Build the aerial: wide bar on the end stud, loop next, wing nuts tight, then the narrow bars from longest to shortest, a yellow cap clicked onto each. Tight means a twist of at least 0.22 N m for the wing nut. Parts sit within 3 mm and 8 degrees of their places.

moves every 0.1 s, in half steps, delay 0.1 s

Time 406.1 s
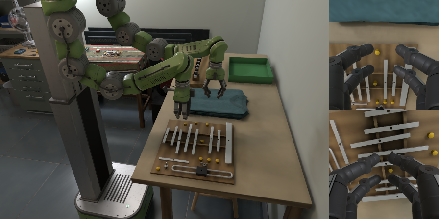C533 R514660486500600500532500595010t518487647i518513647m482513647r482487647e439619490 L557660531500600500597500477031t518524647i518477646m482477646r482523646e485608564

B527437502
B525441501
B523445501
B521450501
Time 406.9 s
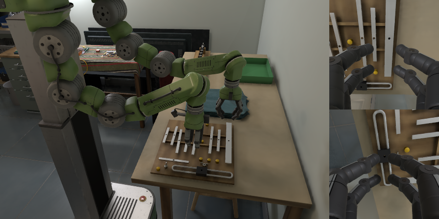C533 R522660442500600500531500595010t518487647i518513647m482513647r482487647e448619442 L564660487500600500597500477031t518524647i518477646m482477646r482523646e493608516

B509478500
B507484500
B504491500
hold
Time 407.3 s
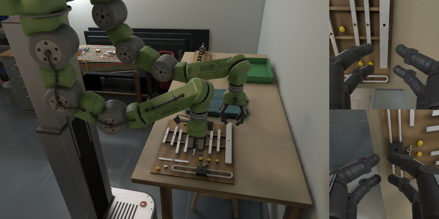C533 R524661431500600500531500595010t518487647i518513647m482513647r482487647e449619431 L566660476500600500597500478031t518524647i518477646m482477646r482523646e495608505

hold
hold
hold
hold
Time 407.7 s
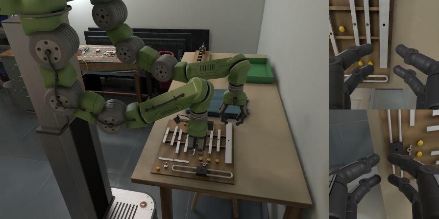C533 R524660431500600500531500595010t518487647i518513647m482513647r482487647e450619430 L566660477500600500597500478031t518524647i518477646m482477646r482523646e495608505

hold
L497528497
L495560496
L495598496
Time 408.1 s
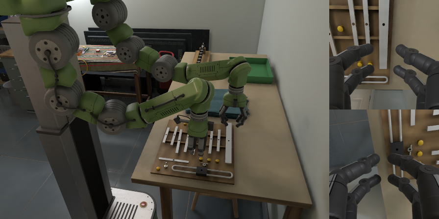C533 R524660431500600500531500595010t518487647i518513647m482513647r482487647e450619430 L566664476500600500597500477031t518524647i518477646m482477646r482523646e495608505

L496616494
L494620493500498500500
L495604496
L496574498
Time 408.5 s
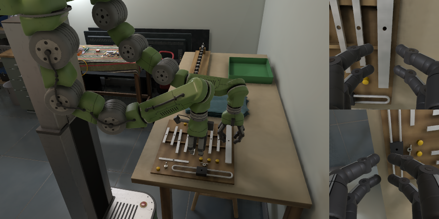C533 R524660431500600500531500595010t518487647i518513647m482513647r482487647e450619430 L566687475499600501598502478032t518524647i518477646m482477646r482523646e496612503

L497546501
L497520501
L497506501499500497500
hold
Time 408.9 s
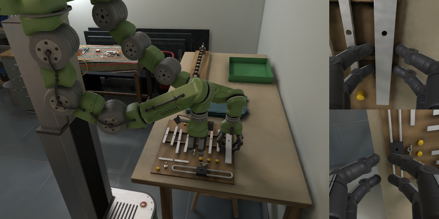C533 R524660431500600500531500595010t518487647i518513647m482513647r482487647e450619430 L566696474499600501598501478032t518524647i518477646m482477646r482523646e498611502

hold
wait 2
L497498503
hold
hold
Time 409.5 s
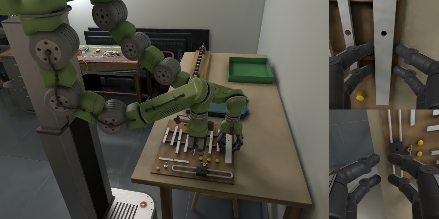C533 R524660431500600500531500595010t518487647i518513647m482513647r482487647e450619430 L566696474500600500598500478032t518524647i518477646m482477646r482523646e497611503

hold
Lt500495500i500505500m500505500r500495500
hold
Lt500495500
Lt500495500i500505500m500505500r500495500
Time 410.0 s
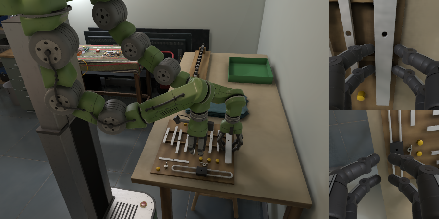C533 R524660431500600500531500595010t518487647i518513647m482513647r482487647e450619430 L566696475500600500598500478025t518520647i518479647m482479647r482521646e497611503

Lt500495498i500507498m500507498r500493498
L497498503t500487494i500519492m500519492r500481492
Lt500479490i500530485m500530485r500471485
Lt500478490i500532484m500532484r500469484
Lr500470485
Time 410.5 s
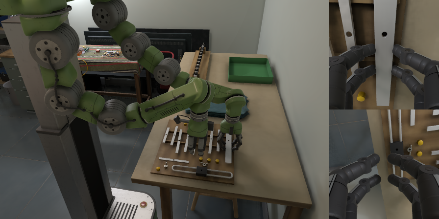C533 R524660431500600500531500595010t518487647i518513647m482513647r482487647e450619430 L566696475500600500598500478020t518518646i518482646m482482646r482518646e497611503

hold
R501508507 L497482501m500530485
R512522518 L497454501500498500500
R524542532 L496430516500478500500
R535562545 L493420543500448500500
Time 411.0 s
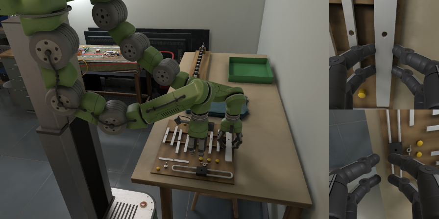C533 R525662432500600500531500595010t518487647i518513647m482513647r482487647e451620431 L566694475500600500598500478020t518518646i518482646m482482646r482518646e496612503

R540574554 L488422564500422500500
R542576556 L487424573499410502500
R536566548 L487428573501408503500
R528550536 L490430572501408503500
